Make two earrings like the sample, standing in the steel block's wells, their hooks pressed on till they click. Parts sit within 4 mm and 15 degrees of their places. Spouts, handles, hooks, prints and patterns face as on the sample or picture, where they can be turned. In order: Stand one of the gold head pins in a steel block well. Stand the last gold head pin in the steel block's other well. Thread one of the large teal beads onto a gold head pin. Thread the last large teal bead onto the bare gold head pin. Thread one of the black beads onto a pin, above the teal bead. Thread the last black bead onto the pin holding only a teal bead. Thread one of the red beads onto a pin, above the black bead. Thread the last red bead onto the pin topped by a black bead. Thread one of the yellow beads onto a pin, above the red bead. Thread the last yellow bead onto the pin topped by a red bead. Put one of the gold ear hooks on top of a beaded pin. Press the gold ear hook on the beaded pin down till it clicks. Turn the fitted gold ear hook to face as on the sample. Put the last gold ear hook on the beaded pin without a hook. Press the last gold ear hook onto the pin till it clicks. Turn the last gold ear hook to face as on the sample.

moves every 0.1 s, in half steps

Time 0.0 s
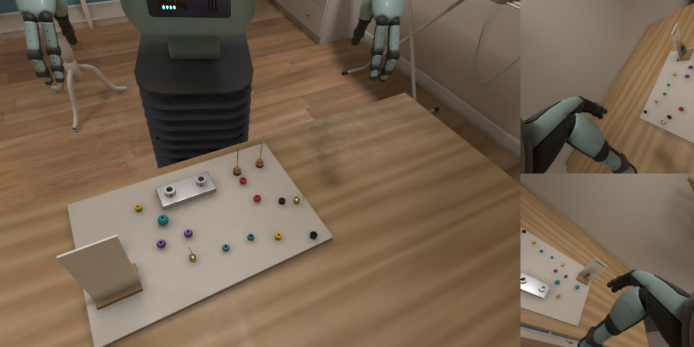C549 R434565353500600500514500401081t513490603i518589604m503590605e356530389 L545562365500600500485500599081t513510603i518411604m503411605e592544437

R499498502 L499496502
hold
Li501500500
L498498504m501500500
Li502500500m502500500
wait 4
L497498501i500501500
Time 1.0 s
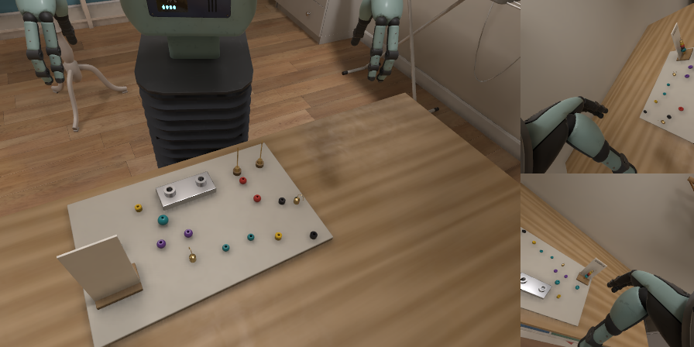C549 R434565353500600500514500401081t513490603i518589604m503590605e356530389 L545562365500600500485500599081t513510603i520411604m505411605e592544437

L490510502t500494501i500509501m500506500
L482526505t500489501i500514501m500512500
L466548506500502500500t500488501i500514501m500512500
L453568506500504500500t500488500i500512500m500512500
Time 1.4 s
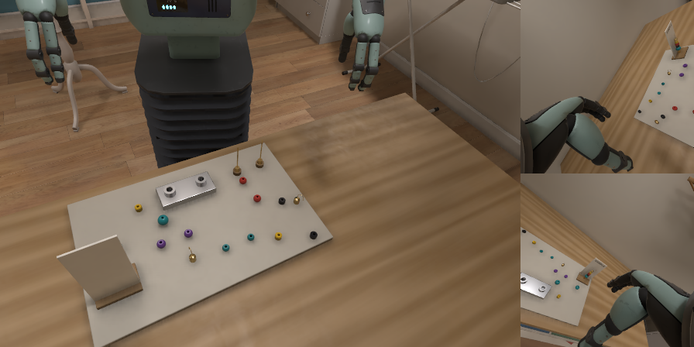C549 R434565353500600500514500401081t513490603i518589604m503590605e356530389 L539571365500600500486500599063t513500605i520425606m505422605e592546435

L450576507500504500500t500489500i500511500m500512500
L448580506500504500500t500488500i500511500m500512500
L446580507500504500500t500487500i500512500m500512500
L446580507499504502500t500489500i500505500m500512500
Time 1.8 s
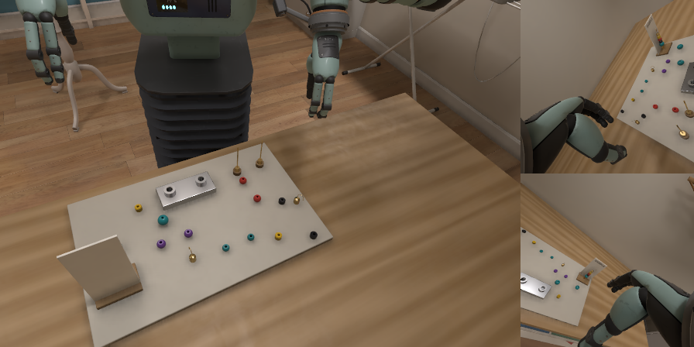C549 R434565353500600500514500401081t513490603i518589604m503590605e356530389 L528589366500600500489500599036t513486605i520439606m505436605e590555427

L447580508499504502500t500490500i500506500m500505500e482566460
L447580508500504500500t500497500m500505500
L448580506500504500500t500497500m500503500
L448578506500504500500t500498499i500502499m500503499
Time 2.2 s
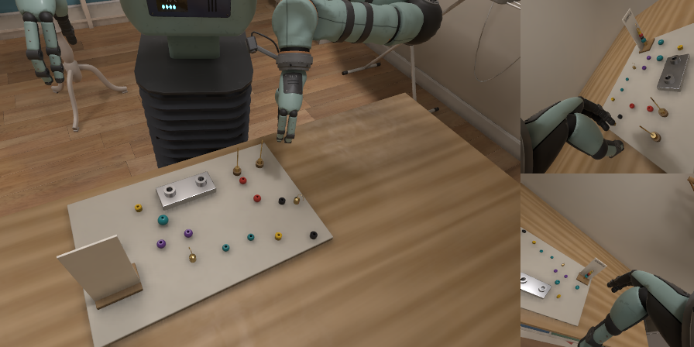C549 R433565353500600500514500401081t513490603i518589604m503590605e356530389 L516608367500600500492500600025t513480605i520443606m505442605e585569419

L453570506t500493499i500504499m500505499
L462558506500502500500t500499500i500501500m500501500
L473538505t500496500i500502500m500502500
L485518504499502502500t500502500i500498500m500498500
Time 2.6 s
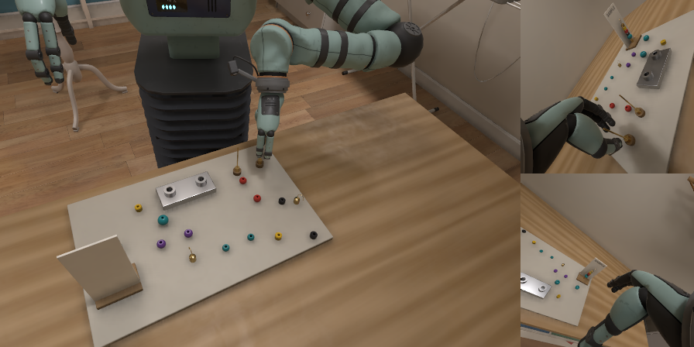C549 R433565353500600500514500401081t513490603i518589604m503590605e356530389 L509619368500600500494500600019t513476604i520445605m505445605e579580414

L494506504i500499500m500499500
Lt500502500
hold
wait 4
L501494503
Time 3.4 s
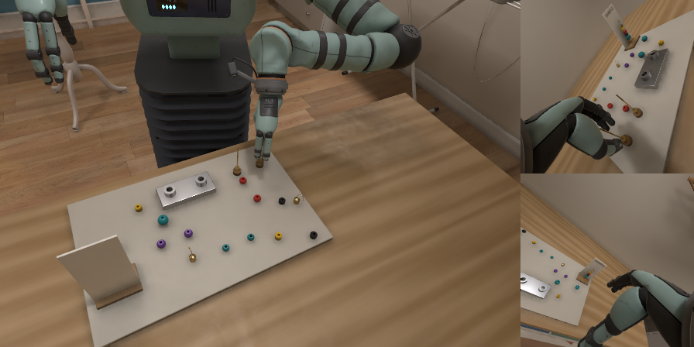C549 R433565353500600500514500401081t513490603i518589604m503590605e356530389 L508620368500600500494500600022t513478604i520444605m505444605e579582414

hold
hold
hold
L501512503t500499500
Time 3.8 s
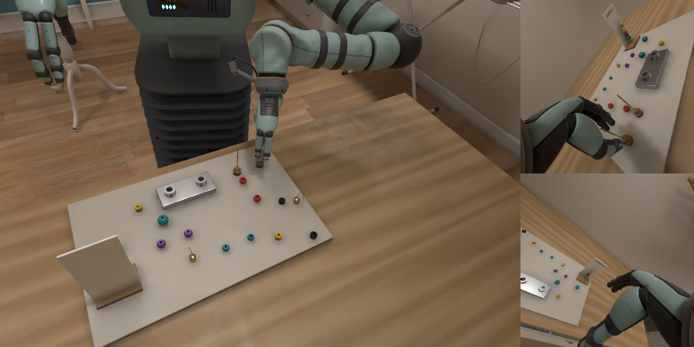C549 R433565353500600500514500401081t513490603i518589604m503590605e356530389 L508620368500600500494500600022t513478604i520444605m505444605e579581414

L501526503t500496500i500502500m500502500
L501528503t500498500
L501524503t500498500i500501500m500501500
L501516503t500496499i500502499m500502499
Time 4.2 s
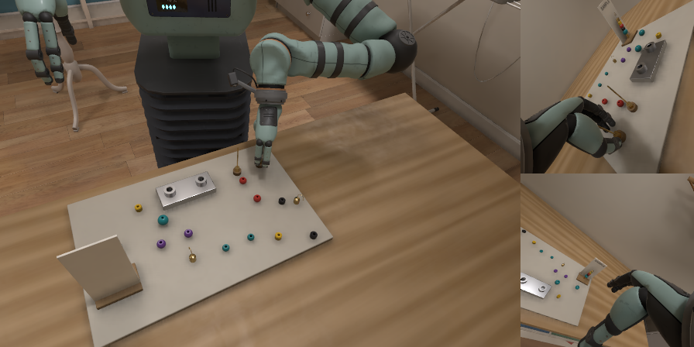C549 R433565353500600500514500401081t513490603i518589604m503590605e356530389 L509626368500600500494500600017t513475604i520445605m505445605e578585416

L499510502t500497500i500504500m500504500
Lt500497500
Lt500498501m500503501
Lt500497500i500504500m500504500
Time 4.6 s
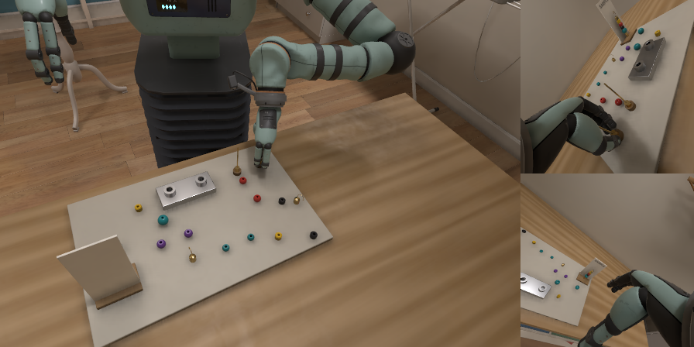C549 R433565353500600500514500401081t513490603i518589604m503590605e356530389 L509628368500600500494500600010t513472604i520449605m505449605e578587416

L501496503t500497500i500505500m500504500
L501494503t500496500m500505500
Lt500496500i500505500m500505500
L499494502t500501500i500501500m500505500
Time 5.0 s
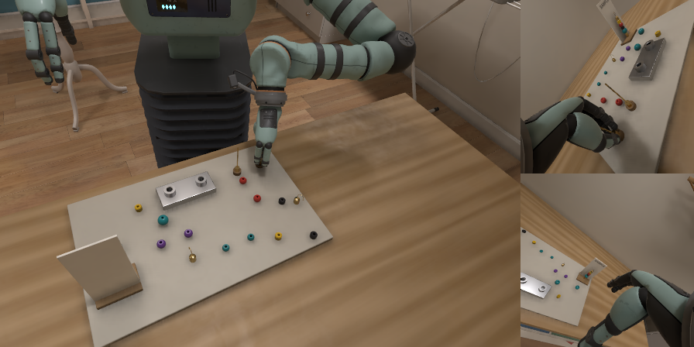C549 R433565353500600500514500401081t513490603i518589604m503590605e356530389 L509627368500600500494500600004t513470605i520453606m505454606e578586416

L499494502t500497499i500502499m500501499
Lt500494498i499502499
Lt500494498
Lm500501500
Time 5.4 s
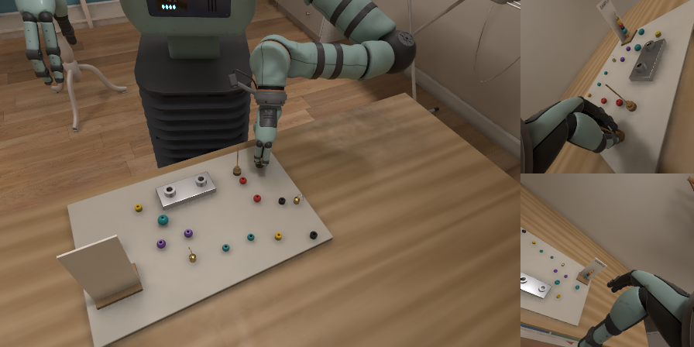C549 R433565353500600500514500401081t513490603i518589604m503590605e356530389 L509627368500600500494500600003t513469604i520453606m505453605e578586416

Li500503499m500502499
L499494502
L499484502
L500476500
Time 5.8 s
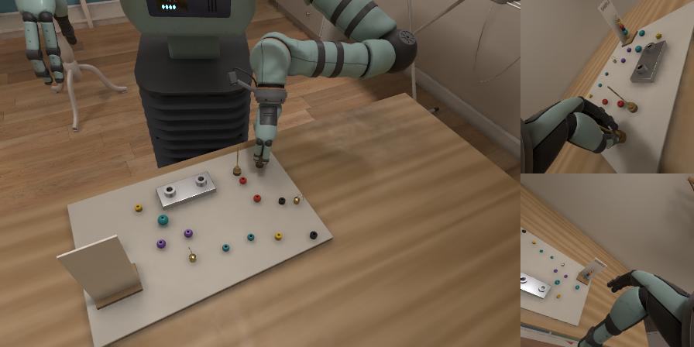C549 R433565353500600500514500401081t513490603i518589604m503590605e356530389 L509625368500600500494500600003t513469604i521454605m505454605e578585416

L498472486
L493474468
L488480441
L480484422
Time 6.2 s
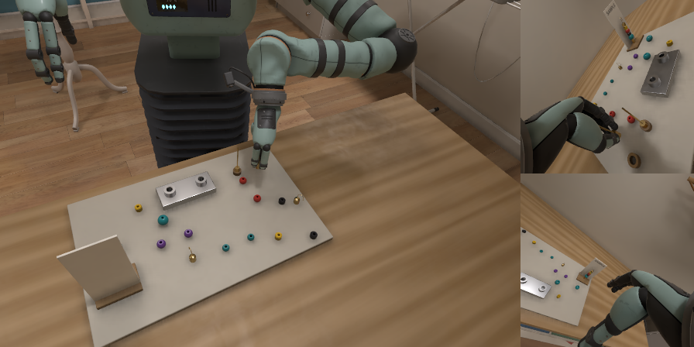C549 R433565353500600500514500401081t513490603i518589604m503590605e356530389 L507620358500600500494500600003t513469604i521454605m505454605e576583411

L462486426
L443486444498500499500t501495499i499503499m500502499
R498496504 L424486472
L411486497
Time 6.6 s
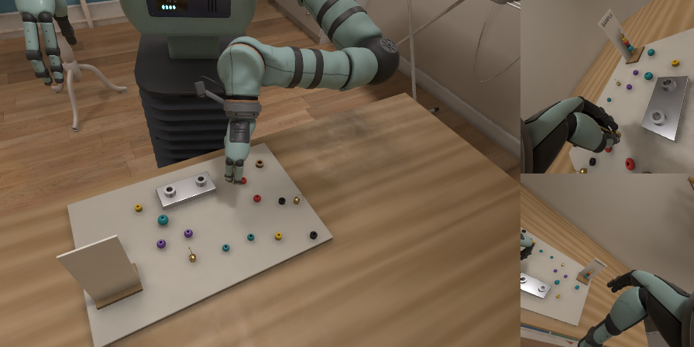C549 R433565353500600500514500401081t513490603i518589604m503590605e356530389 L493618348500600500494500600003t513469604i521454605m505454605e563583399

L416486513
L431490518
L455494516
L475494510
